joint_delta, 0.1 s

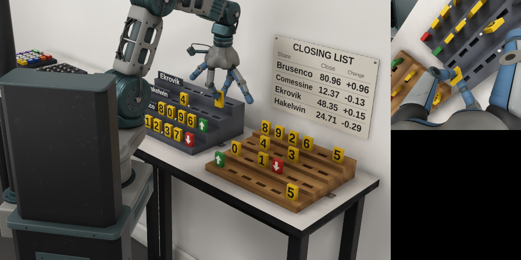R joints 3 34 16 98 -7 66 4, 543 -224 120, 3 4 -100, 82 -58 0, 8, tips 0 -14 158, 124 0 138, 0 12 159, -124 0 138. Torso joints 553. Base. Camera -1149 -449 764, 90 16 -41, 18 -98 1

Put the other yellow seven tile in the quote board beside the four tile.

R459482506502498489559492t500505497i500500500m500491496 B500500500
